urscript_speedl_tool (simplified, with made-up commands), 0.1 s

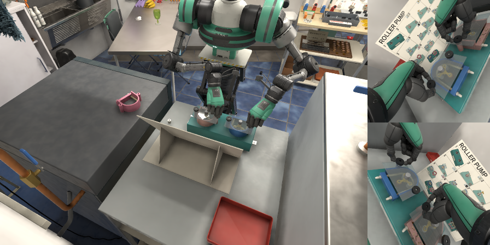R 146 707 711, -1 100 0, 9 0 -100, 11, tips 15 28 125, 15 64 126, 6 44 72, -10 41 64, -21 39 58. L 302 708 640, 0 100 -1, 81 0 59, 12, tips 15 -27 124, 15 -64 125, 6 -44 72, -10 -40 64, -22 -39 58. Base. Camera 834, -2 73 68, 100 2 0

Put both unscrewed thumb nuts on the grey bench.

right: speedl(in_tool([-0.001, 0.003, -0.019, 0.00, 0.00, 0.00]), a=5)
right: rq_move(255)
right: set_thumb([0.000, 0.000, 0.000])
right: set_index([0.000, 0.000, 0.000])
right: set_middle([0.000, 0.000, -0.013])
right: set_ring([0.000, 0.000, -0.012])
right: set_little([0.000, 0.010, -0.008])
left: speedl(in_tool([-0.002, -0.002, -0.017, 0.00, 0.00, 0.00]), a=5)
left: rq_move(255)
left: set_thumb([0.000, 0.000, 0.000])
left: set_index([0.000, 0.000, 0.000])
left: set_middle([0.000, 0.000, -0.012])
left: set_ring([0.000, 0.000, -0.017])
left: set_little([-0.001, -0.010, -0.001])
set_base([0.000, 0.000, 0.00])
